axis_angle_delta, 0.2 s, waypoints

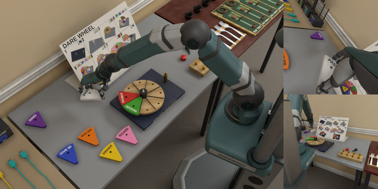R 671 178 107, -3 4 -100, 98 19 -2, 61, tips 15 -5 125, 16 98 125, 7 45 63. Base. Camera 52 850 1224, 30 -54 -78, -88 -47 -1

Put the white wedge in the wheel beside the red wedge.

position: -3.9 -4.4 -0.1; rotation: -0.08 0.15 -0.99 3.0; gripper: 4.6; thumb: 0.0 1.7 0.2; index: 0.0 -1.9 0.2; middle: 0.0 0.0 0.0
